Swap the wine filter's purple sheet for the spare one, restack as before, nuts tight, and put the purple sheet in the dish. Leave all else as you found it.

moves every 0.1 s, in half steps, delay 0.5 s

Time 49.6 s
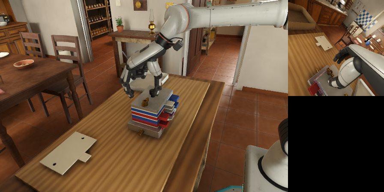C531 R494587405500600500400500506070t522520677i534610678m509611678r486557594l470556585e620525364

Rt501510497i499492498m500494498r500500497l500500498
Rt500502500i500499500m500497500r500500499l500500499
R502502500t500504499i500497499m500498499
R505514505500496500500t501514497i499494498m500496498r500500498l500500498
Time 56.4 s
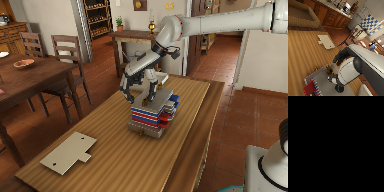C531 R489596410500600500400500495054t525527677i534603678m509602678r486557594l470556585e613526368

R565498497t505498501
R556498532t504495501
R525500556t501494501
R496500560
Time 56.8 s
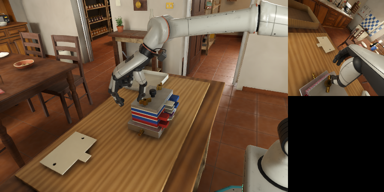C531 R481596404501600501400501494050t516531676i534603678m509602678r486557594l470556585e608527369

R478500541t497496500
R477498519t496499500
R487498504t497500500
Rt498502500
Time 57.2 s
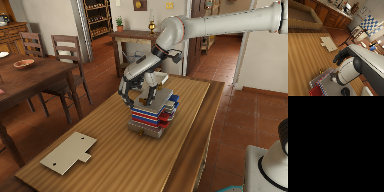C531 R493596403499600501400499495047t525534677i534603678m509602678r486557594l470556585e618526365

R502498500
hold
hold
R517498496500488502500
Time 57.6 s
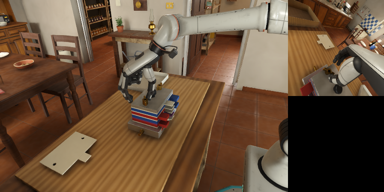C531 R489596410500600500400500495052t523529677i534603678m509602678r486557594l470556585e612526368

R530498488498476502500t500504500i500497500m500497500
R538500477498472502500t500510500i500491500m500492500
R537502469500472500500t500513500i500488500m500488500
R523500479500484500500t500513500i500488500m500488500
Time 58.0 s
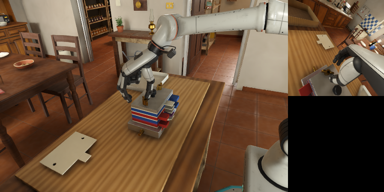C531 R488596411500600501400500495051t521530677i534603678m509602678r486557594l470556585e612526369

Rt500512500i500487500m500488500
Rt500502499i500498500m500499500
R502500500t501508497i499496498m500496498r499500497l500500498
Rt501515495i499495498m500495497r500500496l501500496
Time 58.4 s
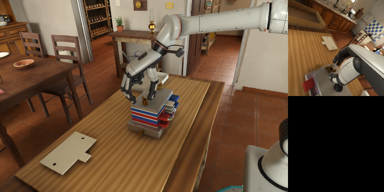C531 R494596407499600500402499478039t521537677i534597678m509597678r486557594l470556585e616526367

Rt502519494i499491497m500491496r500500496l501501496
Ri499493498r500500496l501501496
Rt502517494i499493498m500493497r500500496l501501496
Rr500500496
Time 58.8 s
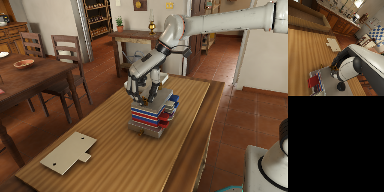C531 R496596405499600500404499473018t521547677i534586678m509587678r486557594l470556585e616526367

Rr500501496l500501497
Rr500501496l500501497
Rr499501496l500501497
R500496500
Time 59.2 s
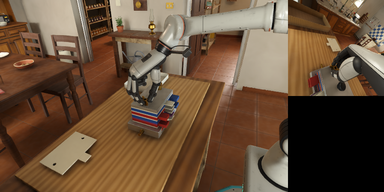C531 R496596405499600500404499473012t522550676i534583677m509584677r486557589l470557580e616526367

R500488500r499501497l500501498
R502476498
R500464498
R498460498t501516495m499492497r500502499l500501499
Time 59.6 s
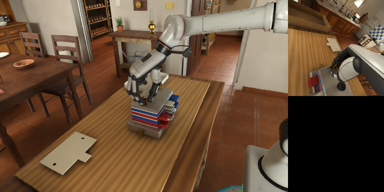C531 R496596405499600500404499473012t522550675i534583677m509584677r486558584l470558575e616526367

R493470489500502500500
R487486478500506500500
R475514462500510500500
R465542449500512500500
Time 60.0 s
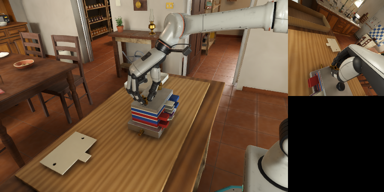C531 R496593405499600500404499474012t522551675i534583677m509585677r486559581l469559573e616526367

R462566442500514500500
R462576442500516500500
R463580444500516502500
R463580446502514502500
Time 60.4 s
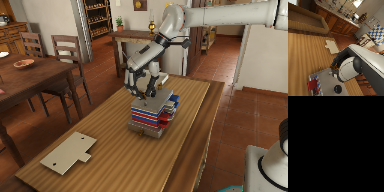C531 R494588403499600500403499476011t521551675i534583677m508585677r486560580l469560572e616526366

R467574449501514504500t503515495i498492497r500501499
R474564456499512504500
R484546472500508502500
R490532484500504502500
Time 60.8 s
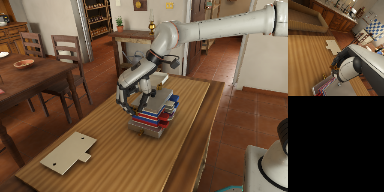C531 R484603389501600500401501488011t521551675i534583677m508585677r486560580l469560572e613526366

R495526491
R499524494
R501522496
R500522498
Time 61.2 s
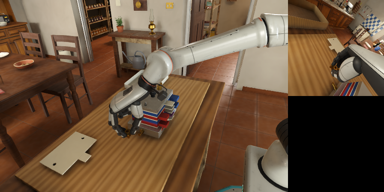C531 R477619379500600500400500497011t521551675i534583677m508585677r486561579l469560572e607527365

R500522498
R500520500t502512497i499494498m500493498
R502510500t501504499i500498499m500498499
R504502501t500499500i500501500m500501500
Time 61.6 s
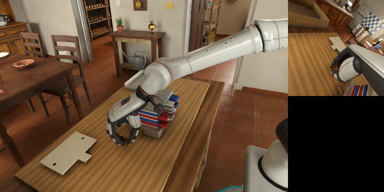C531 R476625377500600500400500498011t521551675i534583677m508585677r486561579l469560572e605528365

R502498500i500502500m500502500
Rt500499500i500502500m500502500
Rt500498500i500502500m500502500
Rt500494500i500506500m500506500r500499502l500499502
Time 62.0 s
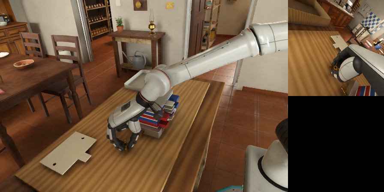C531 R475630377500600500400500498012t521551676i534583677m508585677r486561579l469560572e603528366

Rt500490500i500508500m500507500l500500504
Rt500492501i500507501r500497509l500498505
Rt500495501i500505501r500498506l501497508
R504488501m500501501l501498505
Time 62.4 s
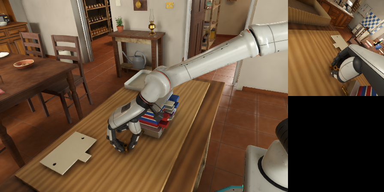C531 R475630377499600500400499498016t521549676i534585677m509587677r486561579l469560572e603528366

R504472501t501499500r500500503
R503448505l501500502
R505428509r500500503
R513420520500502500500t500501500i500499500m500499500r500499505l501499503
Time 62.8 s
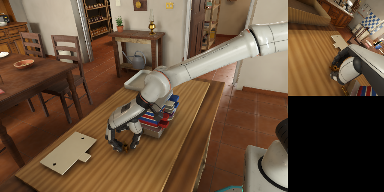C531 R475630377499600500400499498033t521540676i534593678m509594677r486558585l468558577e603528366

R525420538t500506499i499497499m500496499r500500503l501499501
R533422553500502500500t500502500i500497500m500497500r500500503l500499502
R536424560t500503499m500498499r500500501l500500501
R540426564500502498500t501509498i500495499m500495498r500500497l500500498
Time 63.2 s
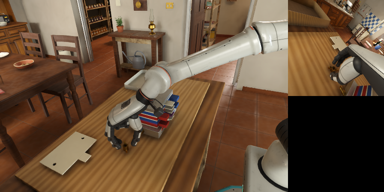C531 R476622377499600500400499498035t522538676i534595678m509595678r486558589l469557582e607527365

R541430566t499500500i500499500m500499500r499500500l501500500
R543442569500502498500t500505499i499497499m500497499r500500498l501500498
R546456577500504498500t499495502i500502501m500503501r500500502l500500502
R549470582l500500501
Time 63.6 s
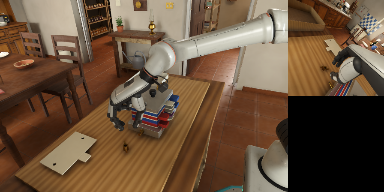C531 R481605386498600500400498500029t522542676i534592678m509592678r486557593l470555584e615526365

R553480586500502498500
R554488588500504498500
R554494588
R552502588500504498500
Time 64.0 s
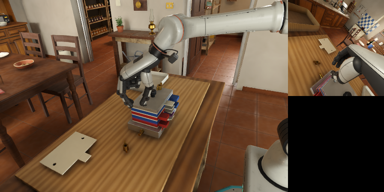C531 R490591401498600500400498502022t522546675i533589677m509589677r486557592l470556583e619525364

R551508584
R543512569500502498500
R531512551
R519508527
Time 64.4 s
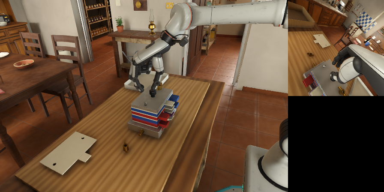C531 R502587419498600500400498504028t521542677i533591678m509592678r486557594l470556584e620525365

R509504511
hold
hold
hold
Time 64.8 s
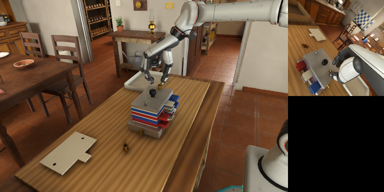C531 R511588436498600499400498506028t521542677i533591678m509592678r486557594l470556584e619526368

R498514498502498498500
R496528497502494498500
R496534497
R500530500500492500500
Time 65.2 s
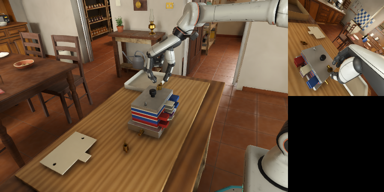C531 R513589438499600500400499506028t521542677i533591678m509592678r486557594l470556584e619526368

R500518500500470500500
R498506500500444500500
R498500500500430500500
R498498498498426500500
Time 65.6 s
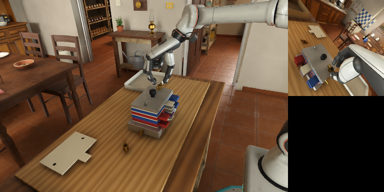C531 R512593438500600501400500504028t521542677i533591678m509592678r486557594l470556584e618526369

R498498498498426500500
R498500498498432498500t500499499i500501499m500501500
R500498498496480497500t500493499i500507499m500507500
R502498500496536499500t499487499i500512499m500510500
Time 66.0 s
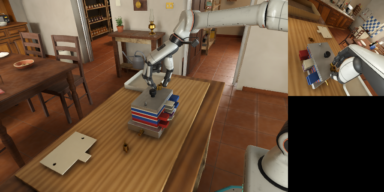C531 R512597438500600502403500474029t521542677i533591678m509592678r486557594l470556584e611528377

R506496501498562500500i500509500
R506496501500568500500t500495500
R504498501502570502500t500501501i500500501
R506496499502566502500
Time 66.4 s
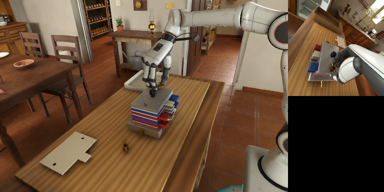C531 R511597438499600502427501432031t522540677i533592678m509592678r486557594l470556584e602532387

R504496499502542502500
R502496500504516503500
R502498500
hold
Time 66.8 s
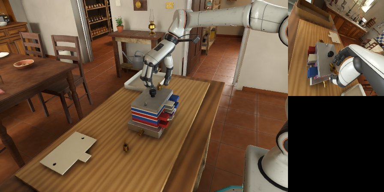C531 R512597438501600500404501471052t521529676i533603677m509602678r486557594l470556584e612527376

hold
R486498510500498500500
R471496520
R463498521498498500500
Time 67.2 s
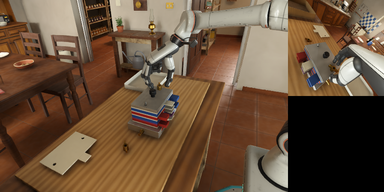C531 R512597438500600501400500496050t521531677i533602678m509602678r486557594l470556584e616526370

R460498515
R452498495
R447498473t500503499
R469498449
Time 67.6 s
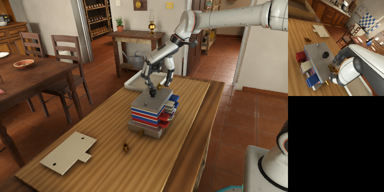C531 R511597439500600501400500496050t521531677i533602678m509602678r486557594l470556584e615526371

R501498436t503505499
R537496449
R560498472t504501500
R563498511t504497501
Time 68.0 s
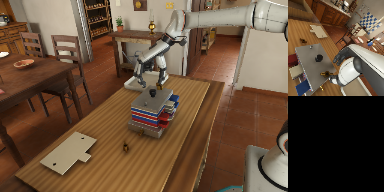C531 R500596441500600500400500495053t519527677i533602678m509602678r486557594l470556584e607529378

R549498543
R514500558t500495501
R480500560t498495500
R453500536t496496500
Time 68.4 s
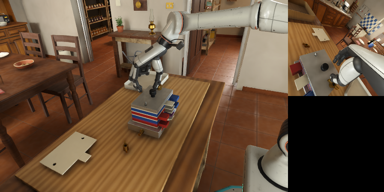C531 R502596431500600501400500495045t520535676i533602678m509602678r486557594l470556584e615526370

R439500504t495500500
R450498465t496503500
R472498442t499505500
R509496437t502505500
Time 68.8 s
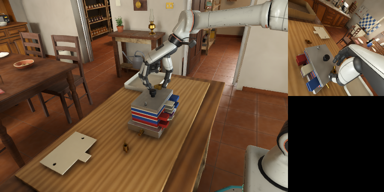C531 R509596438499600500400499495048t526533677i533602678m509602678r486557594l470556584e615526372

R544498447t506503500
R561498480t507500500
R562498517t505497500
R540500548t503495501
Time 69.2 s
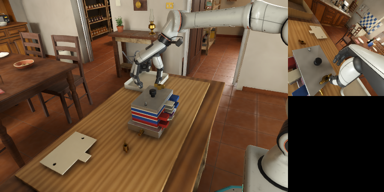C531 R498596438501600500400501495053t516527677i533602678m509602678r486557594l470556584e608528376

R510500562
R473500553t498495501
R447500531t496497500
R440500494t495501499
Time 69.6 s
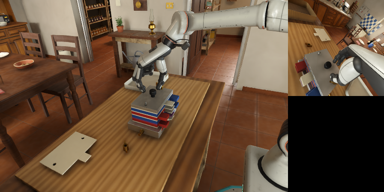C531 R504596430500600501400500495045t521535676i533602678m509602678r486557594l470556584e615526370

R451498461t496504499
R484496439t499506499
R517496434t503506500
R549496454t506502500
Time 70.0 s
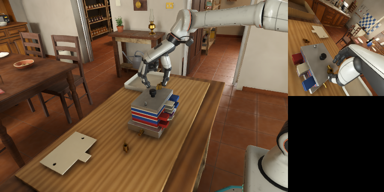C531 R505596442500600500400500495054t525527677i533602678m509602678r486557594l470556584e609528377

R564498487t506499501
R557500526t504496501
R535500553t502495501
R500500561t500495501
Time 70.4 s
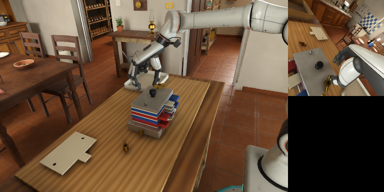C531 R498596434501600500400501494049t516532676i533602678m509602678r486557594l470556584e611527374

R467500552t497495501
R445500521t496498500
R439498486t496501499
R460498452t497504499
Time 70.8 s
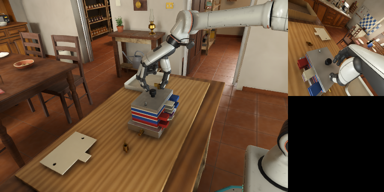C531 R509596434499600500400499495046t524534676i533602678m509602678r486557594l470556584e616526371

R489496434t500506499
R527496439t504505500
R554498459t506502501
R563498499t506498501
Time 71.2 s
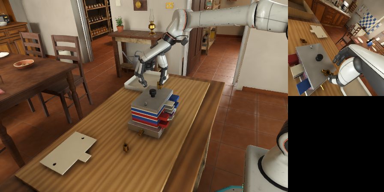C531 R501596442500600499400500495056t522525677i533602678m509602678r486557594l470556584e607529378

R556498532t504496501
R525500554t502495501
R494500560t499495500
R478500543t497496500
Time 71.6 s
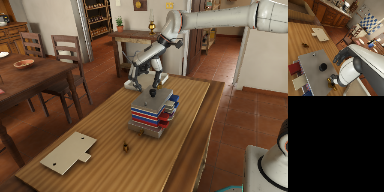C531 R499596432500600500400500494047t517534676i533602678m509602678r486557594l470556584e611527373

R477500519t495499500
R488498502t497500500
R496498499t498501500
Rt499502500
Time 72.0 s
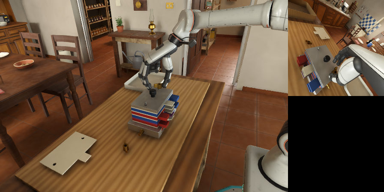C531 R509595438499600500400499495049t526532677i533602678m509602678r486557594l470556584e613527373

Rt500502500
hold
hold
R517498494502486502500
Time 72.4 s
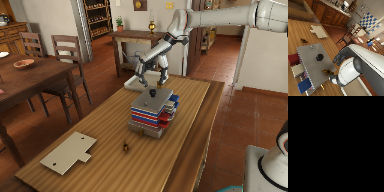C531 R505596442500600500400500495052t522529677i533602678m509602678r486557594l470556584e610528376

R532498488502474502500t500504500i500496500m500498500
R538500477500470500500t500509500i500491500m500492501
R537502469498470500500t500513500i500487500m500489501
R523502477498480500500t500512500i500487500m500488500
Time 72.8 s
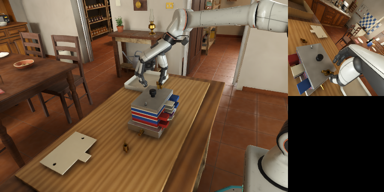C531 R505596442500600500400500495050t521530677i533602678m509602678r486557594l470556584e610528376

Rt500512500i500487500m500487500
Rt500506500i500494500m500494500
Rt500505499i500495499m500494499
Rt500504498m500498498
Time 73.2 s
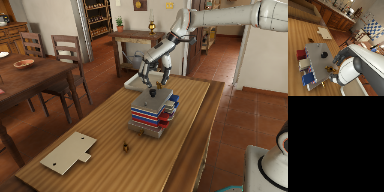C531 R511596439499600501403499476039t521536677i534596678m509597678r486557594l470556584e613527375

Rt501511496i499494498m500495497r500501496l500500497
Rt502518494i498492497m500492496r500500496l501500496
Rt501519494i498491497m500491496r500500496l501501496
Rt501515496i499493498m500492497r500500496l501501496
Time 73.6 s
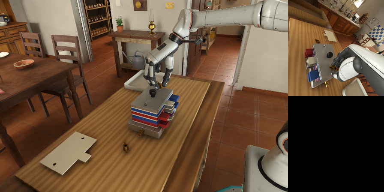C531 R513596437499600500404499471015t521548677i534583679m509585679r486557594l470556584e613527375

Rt501512496i499494498m499493497r500500496
Ri499495498r500501496l501501497
Rr500501496l500501497
R502496500r499501496l500501497
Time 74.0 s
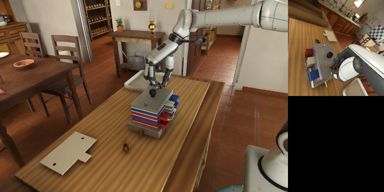C531 R513596437499600500404499471012t522549676i534581678m509584678r486558591l470556582e612527375

R502488500
R502476500t501512497r499501497l500501497
R500466502
R497462506
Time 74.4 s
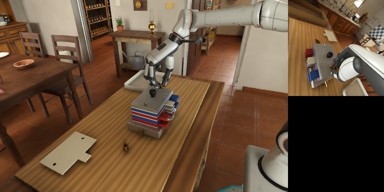C531 R513596437499600500404499471011t522549676i534581678m508584678r486558585l470557577e612527375

R494470511500504500500r500502498l500501499
R494482515500508498500t501514496i499494498
R494494515500514500500t501516495i498493498m500492497r500502499
R492500513500520500500t501518494i498492497m500491496
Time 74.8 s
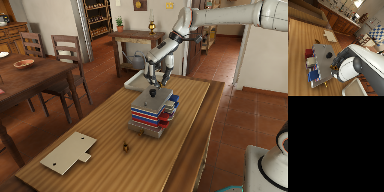C531 R513593437499600500404499471011t522550676i534581677m508584678r486559581l469558574e612527375

R489506519500524500500
R484510528502530502500
R481516538502534502500
R478518541502536500500
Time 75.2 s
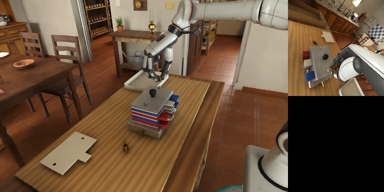C531 R511588440499600500403500475011t522550676i534581677m508584678r486560579l469560572e611528377

R476524543502538500500
R476526541502538502500
R476536541502536502500
R476546543504536501500
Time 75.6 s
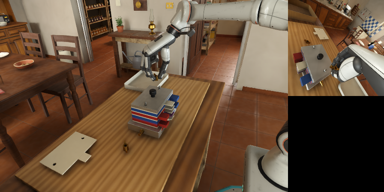C531 R508589444500600500400499492011t521550676i533581677m508584678r486561579l469560572e611528376

R474556543504538501500
R476560541504538503500
R476564543502538502500
R476564541502536502500
